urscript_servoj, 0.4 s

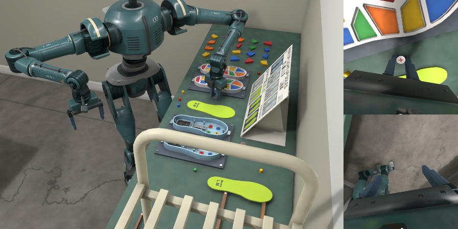R joints 82 93 -85 128 89 -89 36, 307 -383 972, -1 0 -100, -2 -100 0, 110. L joints 75 65 -100 124 71 -75 162, 344 259 855, 0 0 -100, 99 17 0, 25. Torso joints 414. Base. Camera 1347 -596 1850, -65 39 -65, 53 85 -2
servoj([1.4380, 1.6256, -1.4754, 2.2397, 1.5617, -1.5459, 0.6317]) # right
rq_move(0) # right
servoj([1.3123, 1.1426, -1.7418, 2.1678, 1.2425, -1.3022, 2.8220]) # left
rq_move(197) # left
set_torso([0.414])
set_base([0.000, 0.000, 0.0000])

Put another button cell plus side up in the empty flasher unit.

servoj([1.4375, 1.6264, -1.4759, 2.2388, 1.5616, -1.5447, 0.6300]) # right
servoj([1.3370, 1.1250, -1.7231, 2.1799, 1.2716, -1.3363, 2.8062]) # left
rq_move(214) # left
